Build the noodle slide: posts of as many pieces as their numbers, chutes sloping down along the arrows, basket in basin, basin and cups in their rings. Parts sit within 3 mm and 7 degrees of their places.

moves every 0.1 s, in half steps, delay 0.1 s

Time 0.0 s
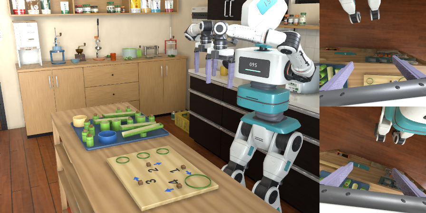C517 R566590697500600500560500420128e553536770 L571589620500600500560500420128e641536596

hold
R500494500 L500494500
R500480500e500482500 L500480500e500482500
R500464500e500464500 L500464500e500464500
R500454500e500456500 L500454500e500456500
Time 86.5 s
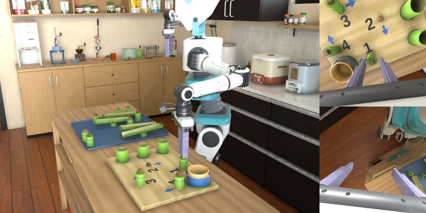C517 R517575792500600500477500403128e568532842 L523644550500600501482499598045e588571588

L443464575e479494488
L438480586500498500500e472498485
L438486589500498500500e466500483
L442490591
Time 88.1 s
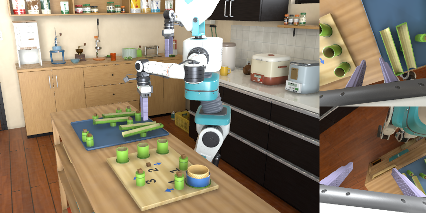C517 R517575792500600500477500403128e568532842 L479632629500600499477501597045e533564577

L469506604502498501500
L473506606
L476508606502498501500e399490561
L477508607502496501500e405488570
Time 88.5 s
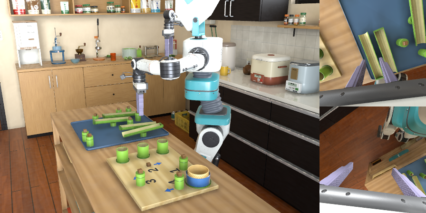C517 R517575792500600500477500403128e568531842 L472634655500600499475501597045e503561590

L480510606e411490579
L484512607
L486512605502498501500
L487514607
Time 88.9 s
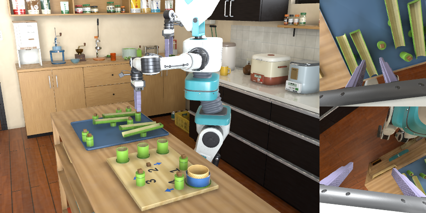C517 R517575792500600500477500403128e568532842 L468636676500600499474501596045e488560604

L490518606
L494522604502498501500
L496526598
L497530576
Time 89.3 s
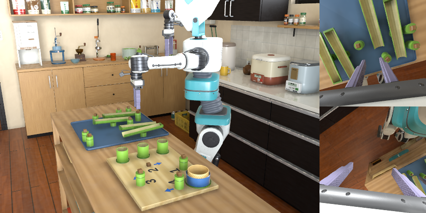C517 R517575792500600500477500403128e568532842 L466640699500600499472500596045e476562626

L498530550e488510548
L498520523
hold
hold
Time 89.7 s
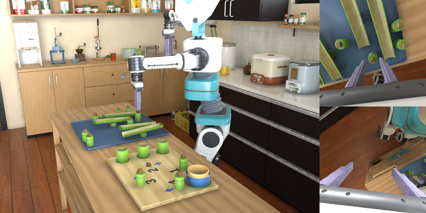C517 R517575792500600500477500403128e568532842 L466646712500600500472500596045e472565638

hold
L500538500
L500572500
L501564498
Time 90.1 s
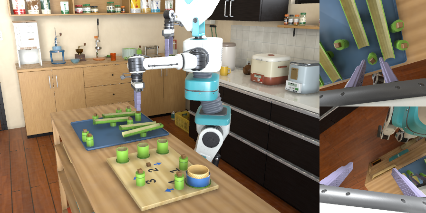C517 R517575792500600500477500403128e568532842 L466652712500600500472500596045e472569639

L500534500500500500482
L500514500
L500504500
hold
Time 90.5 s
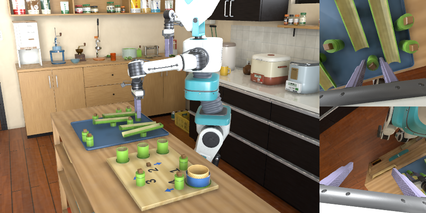C517 R517575792500600500477500403128e568532842 L466658712500600500472500596035e472572639

hold
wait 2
L500470500
L501440496
L503426475500502500500
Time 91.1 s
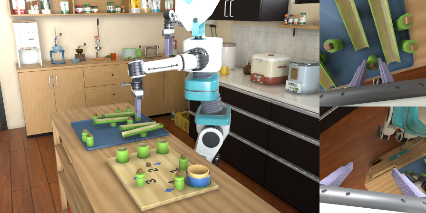C517 R517575792500600500477500403128e568532842 L466654712499600500472500596034e472568638

L507428449501504498500
L512444422500506497500
L513462406498508499500
L514474399498508499500e545480404
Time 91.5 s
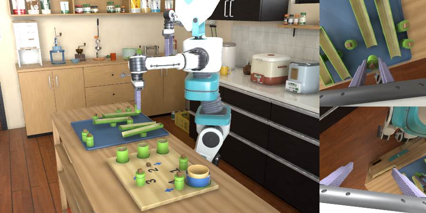C517 R517575792500600500477500403128e568532842 L467641701500600501474499597034e475563627

L512478398498508499500e553480405
L513482396498508499500
L515484397498508499500
L513484396498508499500
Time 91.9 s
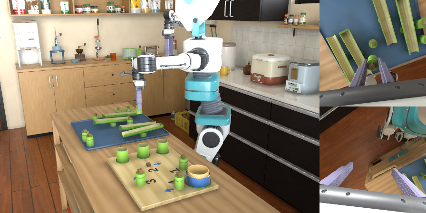C517 R517575792500600500477500403128e568532842 L470636678500600501481499598034e488560605

L513486396498508499500
L514488395498508499500
L514492395497508500500
L514494395497508500500
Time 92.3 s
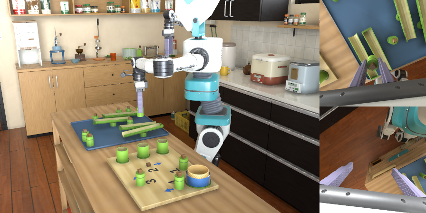C517 R517575792500600500477500403128e568532842 L473633655500600501487499599034e507561588

L513494396500508500500
L513494396500508500500
L514496395498508499500
L514498395498508499500
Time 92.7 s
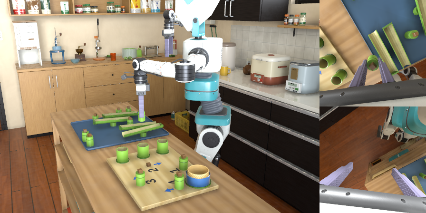C517 R517575792500600500477500403128e568532842 L477631632500600501493499600034e530564578

L513500396497508500500
L513502396497508500500e571516497
L514504395498508499500
L514506395500508500500
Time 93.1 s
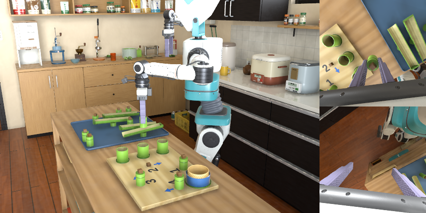C517 R517575792500600500477500403128e568532842 L480631609500600500499500600034e548566576

L513508396499508502500
L513512396497508500500e532504503
L513516396498508499500e525506503
L513522396498508499500e518506503
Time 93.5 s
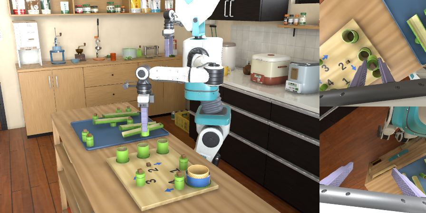C517 R517575792500600500477500403128e568532842 L483633585500600501505499600034e558568577

L513528401497508500500
L512538408499508502500
L511548417499508502500
L507552443497506500500
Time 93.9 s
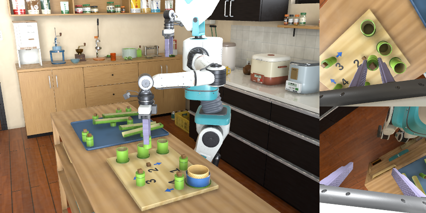C517 R517575792500600500477500403128e568532842 L487641561500600501511499599034e559568577

L501546471497504500500e493508500
L500528490
hold
hold
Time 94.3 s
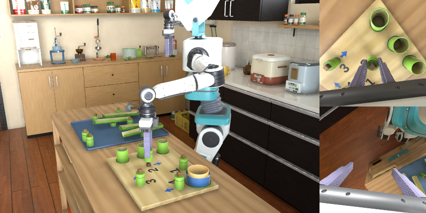C517 R517575792500600500477500403128e568532842 L487649555500600500514500599034e558569577

hold
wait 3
L499500502
hold
L499500502500502500500
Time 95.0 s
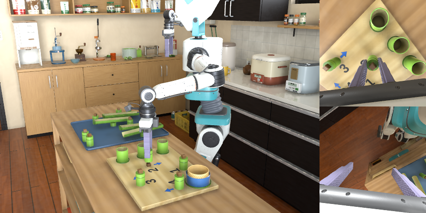C517 R517575792500600500477500403128e568532842 L487649555500600500514500599034e558569577

hold
hold
L500508500
L500516500
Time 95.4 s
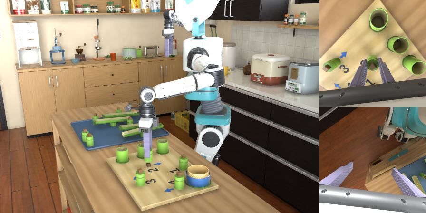C517 R517575792500600500477500403128e568532842 L487649555500600500515500599034e558569577

L501520498
L500518500
L500520500
L500520500
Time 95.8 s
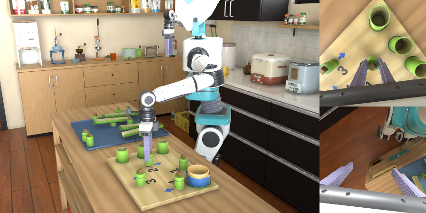C517 R517575792500600500477500403128e568532842 L487654555500600500515500599034e557569577

L500512500
hold
hold
L500502500500500500511
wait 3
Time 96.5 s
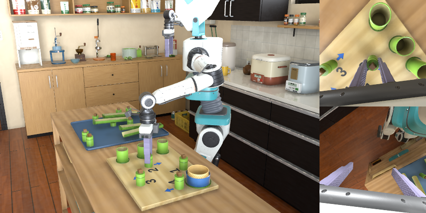C517 R517575792500600500477500403128e568532842 L487656555500600500515500599034e557569577

hold
hold
L500498500
hold
hold
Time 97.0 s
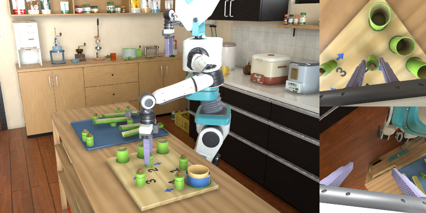C517 R517575792500600500477500403128e568532842 L487656555500600500515500599045e557569577

L500500500
hold
L500494500
L500468500
L499440504e512498501
L495424524500498500500e512498501
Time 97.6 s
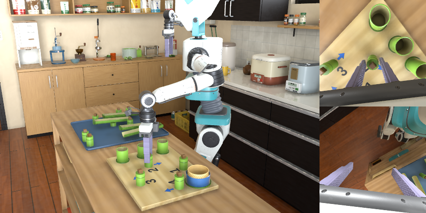C517 R517575792500600500477500403128e568532842 L487653555499600500515500599045e558568577

L489422546e509502501
L483440572
L478464592501498498500
L475480603
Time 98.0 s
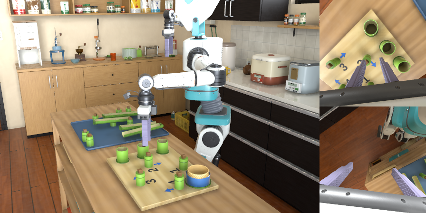C517 R517575792500600500477500403128e568532842 L485637565499600500514501599045e560568577

L473486606e468498497
L476490606501498498500e465502497
L476494606502498501497
L473498606502498501500
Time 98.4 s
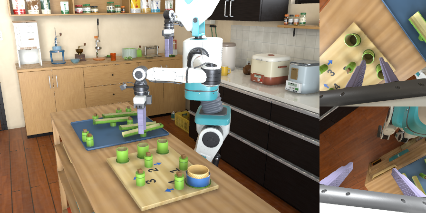C517 R517575792500600500477500403128e568532842 L479633588500600499512501599045e553567576

L474500607
L474502607501498498500
L474504604
L474506604502498501500
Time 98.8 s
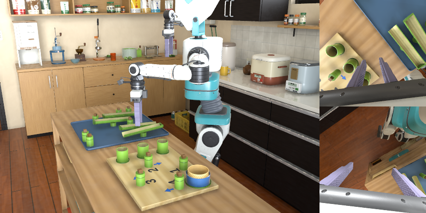C517 R517575792500600500477500403128e568531842 L473633614500600499511501599042e535564577

L474506604502496501500
L474508604
L474510604
L474512604502498501500
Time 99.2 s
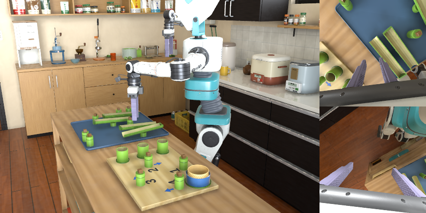C517 R517575792500600500477500403128e568531842 L468635635500600499509501600042e520562581

L474514604e410492556
L474516604503498500500e413492563
L475518603e418496569
L476522601502498501500
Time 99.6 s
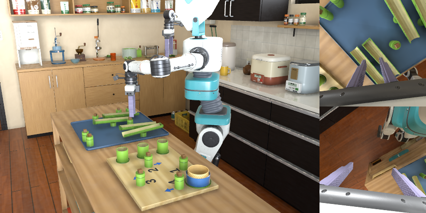C517 R517575792500600500477500403128e568532842 L462638658500600500508500600042e499561594

L477526594
L483530574
L488528551
L492518524502498501500
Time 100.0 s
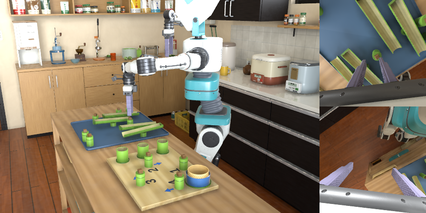C517 R517575792500600500477500403128e568532842 L457644679500600500507500600042e483563612

hold
L501500498500500500500
hold
L500506500
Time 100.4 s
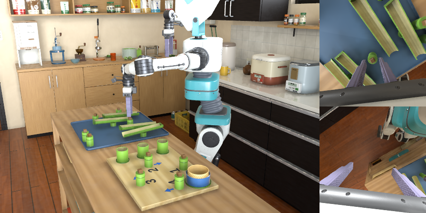C517 R517575792500600500477500403128e568532842 L456646681500600500506500600042e482564612

L500538500
L501570498
L501560498
L500532500502500501485
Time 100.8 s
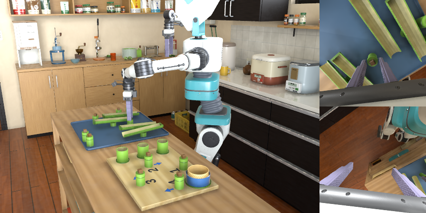C517 R517575792500600500477500403128e568532842 L456654681501600500506500600042e482567613

L500514500
hold
L498502499
hold
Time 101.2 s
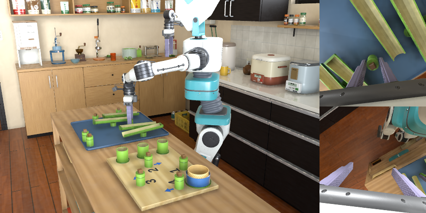C517 R517575792500600500477500403128e568532842 L456659681500600500506500600042e482569614

hold
hold
L500500500500500500493
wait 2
L500468500
L502436497e503468492
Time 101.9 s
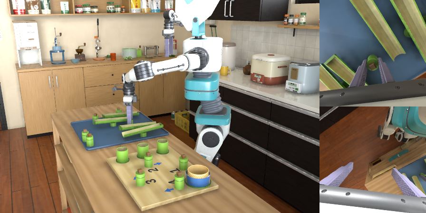C517 R517575792500600500477500403128e568532842 L456658681500600500506500600034e482569614

L510424475e517460470
L519428447498498499500
L526444423
L532462407
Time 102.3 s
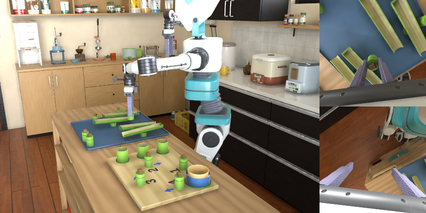C517 R517575792500600500477500403128e568532842 L459642673500600500505500600034e486562607

L535474400500498500500
L538478399
L537480398498498499500
L537484398
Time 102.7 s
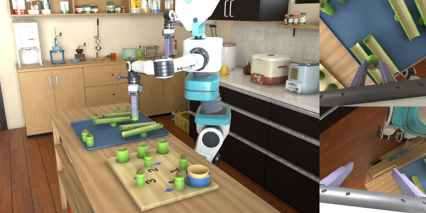C517 R517575792500600500477500403128e568532842 L467636651499600501504499600034e505561589

L537486398500498497500
L537488398
L537488398498498499500
L537490398
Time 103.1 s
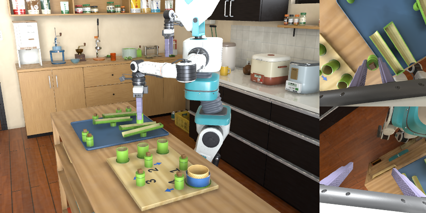C517 R517575792500600500477500403128e568532842 L475633628500600501503499600034e529564578

L537490398498496499500e595520492
L538492396
L535494397
L535494397497498500500
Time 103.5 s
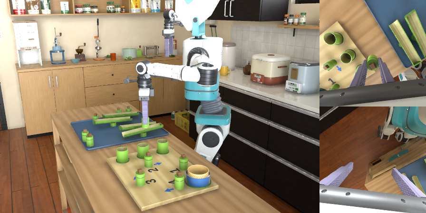C517 R517575792500600500477500403128e568532842 L484631606500600501501499600034e551567576

L537494398e565510510
L537494398498498499500e552512510
L537496398e545506510
L536496395500498500500e537504510
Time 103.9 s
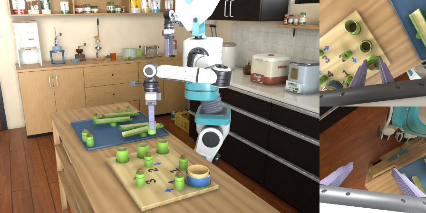C517 R517575792500600500477500403128e568532842 L492630583500600501499499600034e565569578

L536498395e529502508
L537498398497498500500e518500506
L537500398e512500504
L535502397498498499500e500498500
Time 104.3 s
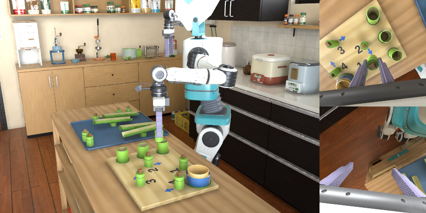C517 R517575792500600500477500403128e568532842 L500629560500600501498499600034e572570580

L535502397
L535504397497498500500
L535506397497498500500
L534508399497498500500e465498490
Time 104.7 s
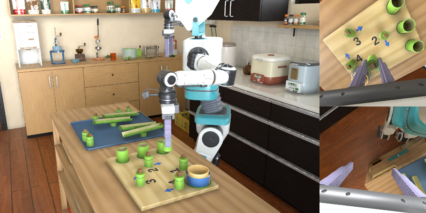C517 R517575792500600500477500403128e568532842 L509630537500600501496499600034e570569580

L533514400e457498488
L529520405498498499500e444494489
Re501500498 L524524426e445500490
L515526449
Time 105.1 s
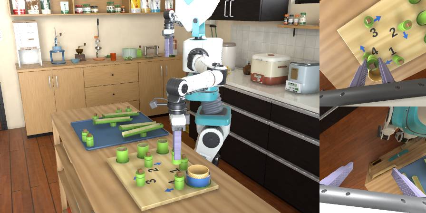C517 R517575792500600500477500403128e568532842 L516634516500600502494498600034e560568577

L505518472496500499500
hold
hold
hold
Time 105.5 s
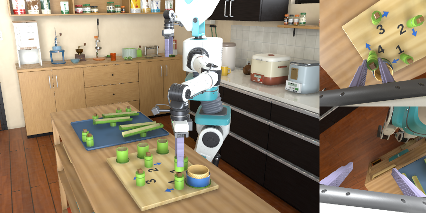C517 R517575792500600500477500403128e568532842 L518637511500600500494500600034e554568576

L499508502
L502518501
L500520500
L500518500
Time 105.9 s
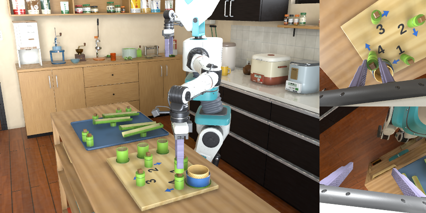C517 R517575792500600500477500403128e568532842 L518639511500600500494500600034e555569576

L500518500
L500520500
L500514500
L500504500
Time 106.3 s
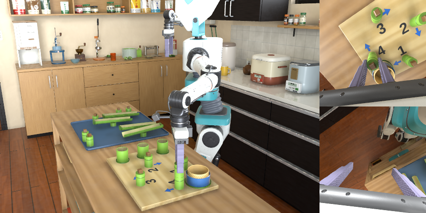C517 R517575792500600500477500403128e568532842 L518643511500600500494500600034e554570577

hold
hold
L500502500500500500511
L500500500
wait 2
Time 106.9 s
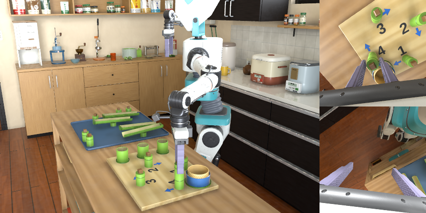C517 R517575792500600500477500403128e568532842 L518643511500600500494500600045e554570577

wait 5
L501500498
hold
hold
hold
L500470500
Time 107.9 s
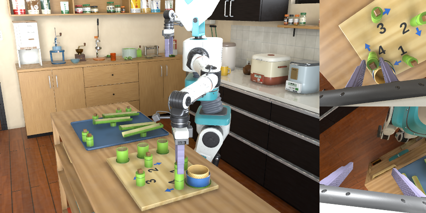C517 R517575792500600500477500403128e568532842 L518643511500600500494500600045e554570577

L498440503
L483426520
L466426537500498503500e522490504
L449442554
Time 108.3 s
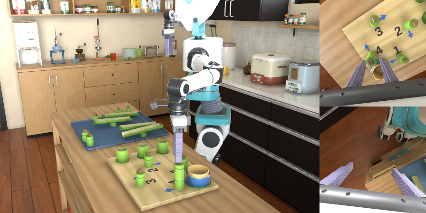C517 R517575792500600500477500403128e568532842 L515630514500600500494500600045e556566576

L435460566500498503500
L430474573500500503500
L431484576500500503500
L429490577502498504500e491508499
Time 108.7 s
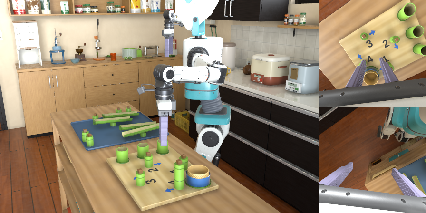C517 R517575792500600500477500403128e568531842 L501622529498600499493501600045e560566577

L428494576502498504500
L426498575
L428500576500500503500
L428504576501500506500
